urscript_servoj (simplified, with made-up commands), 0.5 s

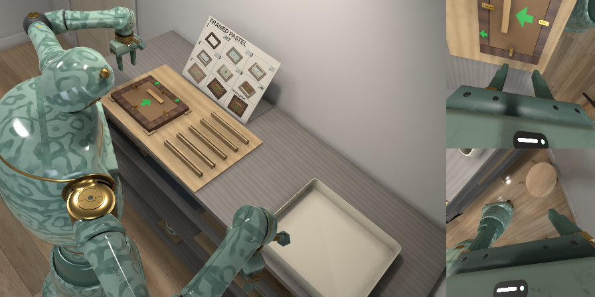R joints 95 85 -67 113 155 -142 85, 362 -438 281, 0 1 -100, 1 -100 -1, 110. L joints 106 107 -95 119 127 -116 165, 288 518 176, 1 1 -100, -91 -41 -1, 50. Torso joints 345. Base. Camera 85 -730 1162, 33 56 -76, 92 -36 13
right: servoj([1.6656, 1.4829, -1.1655, 1.9803, 2.7125, -2.4831, 1.4896])
right: rq_move(0)
left: servoj([1.8458, 1.8643, -1.6605, 2.0756, 2.2253, -2.0176, 2.8715])
left: rq_move(139)
set_torso([0.345])
set_base([0.000, 0.000, 0.0000])

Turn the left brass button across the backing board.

left: servoj([1.8246, 1.8700, -1.5932, 2.0879, 2.2934, -2.0830, 2.9143])
set_base([0.000, 0.000, 0.0003])
